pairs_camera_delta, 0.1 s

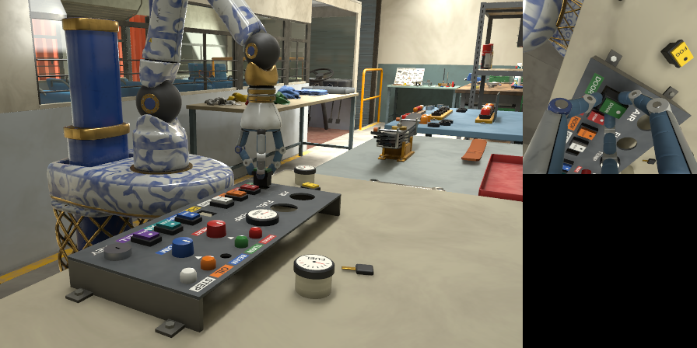R -2 -8 1006, -1 97 24, 88 13 -47, 27, tips 0 -21 146, 20 11 146, -19 10 146. Base. Camera 322, 1 -97 -24

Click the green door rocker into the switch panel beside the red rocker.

position x=-1 y=+3 z=+3 rotation rx=-0.3 ry=+1.0 rz=-0.2 grip=-15 thumb thumb_x=+0 thumb_y=+7 thumb_z=-3 index index_x=-10 index_y=-6 index_z=-5 middle middle_x=+11 middle_y=-6 middle_z=-5 | base forward=+0 left=+0 turn_left=+0.0
